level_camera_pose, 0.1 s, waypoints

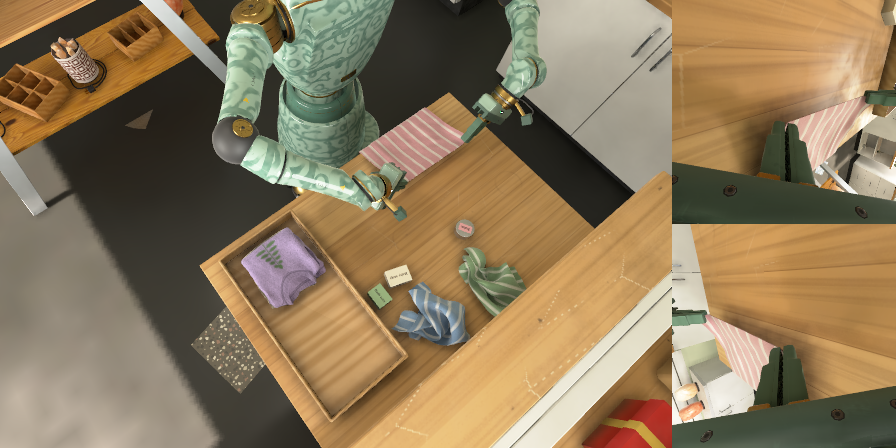R 168 953 463, 56 71 43, -43 69 -59, 2. L 360 956 607, -54 72 -43, -68 -68 -27, 2. Base. Camera 1011, -1 94 34, 100 1 0
R542738366556571543457569441002 L590739402446572457432432473002 B500500500

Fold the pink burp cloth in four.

R550739356557571541458568440000 L598739392448572455430433474002
